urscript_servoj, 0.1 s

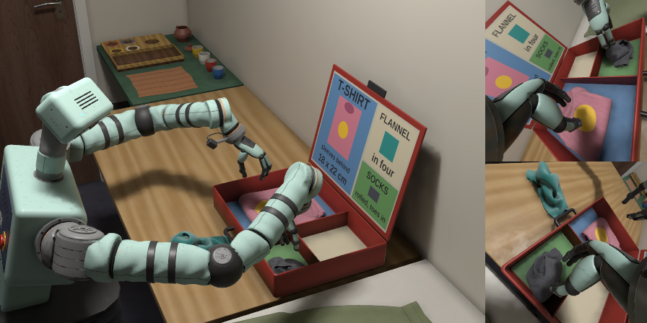R joints 89 49 -44 66 133 -124 -17, 630 -217 883, 3 -35 -94, -10 93 -35, 46, tips 13 10 105, 18 69 105, 4 69 106. L joints 95 43 -49 87 95 -92 54, 638 35 941, 0 0 -100, -82 57 0, 35, tips 13 -16 105, 18 -63 105, 4 -63 105. Torso joints 124. Base. Camera 60 -1360 1882, 31 80 -51, 93 -38 -2
servoj([1.5490, 0.8572, -0.7654, 1.1593, 2.3164, -2.1576, -0.3029]) # right
rq_move(108) # right
set_thumb([0.013, 0.010, 0.105]) # right
set_index([0.018, 0.069, 0.105]) # right
set_middle([0.004, 0.069, 0.106]) # right
servoj([1.6610, 0.7473, -0.8622, 1.5188, 1.6611, -1.5982, 0.9385]) # left
rq_move(145) # left
set_thumb([0.013, -0.016, 0.105]) # left
set_index([0.018, -0.063, 0.105]) # left
set_middle([0.004, -0.063, 0.105]) # left
set_torso([0.124])
set_base([0.000, 0.000, 0.0000])

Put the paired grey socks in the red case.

servoj([1.5138, 0.8547, -0.7357, 1.1311, 2.3180, -2.1624, -0.4022]) # right
rq_move(109) # right
set_index([0.018, 0.068, 0.105]) # right
set_middle([0.004, 0.068, 0.106]) # right
set_base([0.000, 0.000, -0.0001])
